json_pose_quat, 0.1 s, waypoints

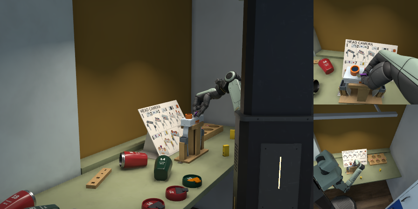R 470 217 1022, -27 38 -88, 73 68 7, 0, tips 20 46 147, 22 67 150, 8 54 78, -13 51 69. Base. Camera -1144 350 1327, 99 5 -16, 5 -100 -1
{"arm": {"position": [0.470, 0.217, 1.022], "rotation": [0.206, -0.377, -0.894, -0.128], "gripper": 0.000, "thumb": [0.020, 0.046, 0.147], "index": [0.022, 0.067, 0.150], "middle": [0.008, 0.054, 0.078], "ring": [-0.013, 0.051, 0.069]}, "base": [0.000, 0.000, 0.000]}

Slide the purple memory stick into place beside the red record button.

{"arm": {"position": [0.475, 0.221, 1.032], "rotation": [0.112, -0.374, -0.915, -0.103], "thumb": [0.020, 0.048, 0.147], "index": [0.022, 0.065, 0.149], "middle": [0.008, 0.053, 0.080], "ring": [-0.013, 0.050, 0.071]}, "base": [0.000, 0.000, -0.001]}
